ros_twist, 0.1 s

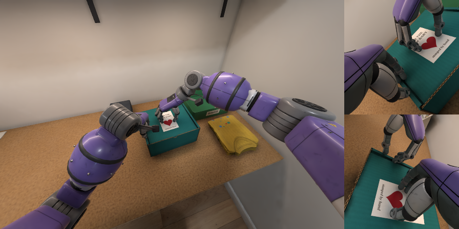R 527 19 127, -1 3 -100, -9 100 3, 43, tips 16 17 124, 21 75 125, 3 75 125, -12 76 122. L 453 113 131, 0 0 -100, -100 -4 0, 18, tips 15 -30 124, 21 -63 125, 4 -63 125, -13 -64 122. Base. Head 0 46. Camera 165 0 538, 70 0 -72, 0 -100 0

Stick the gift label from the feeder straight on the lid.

right_twist: {linear: {x: 0.053, y: 0.019, z: 0.003}, angular: {x: -0.01, y: 0.00, z: -0.06}}
right_gripper: {position: 0.041}
right_thumb: {thumb_x: 0.000, thumb_y: 0.000, thumb_z: 0.000}
right_index: {index_x: 0.000, index_y: 0.000, index_z: 0.000}
right_middle: {middle_x: 0.000, middle_y: 0.000, middle_z: 0.000}
right_ring: {ring_x: 0.000, ring_y: 0.000, ring_z: 0.000}
left_twist: {linear: {x: 0.000, y: 0.000, z: 0.000}, angular: {x: 0.00, y: 0.00, z: 0.00}}
left_gripper: {position: 0.019}
left_thumb: {thumb_x: 0.000, thumb_y: 0.000, thumb_z: 0.000}
left_index: {index_x: 0.000, index_y: 0.000, index_z: 0.000}
left_middle: {middle_x: 0.000, middle_y: 0.000, middle_z: 0.000}
left_ring: {ring_x: 0.000, ring_y: 0.000, ring_z: 0.000}
cmd_vel: {linear: {x: 0.000, y: 0.000}, angular: {z: 0.00}}
head: {pan: 0.00, tilt: 0.00}
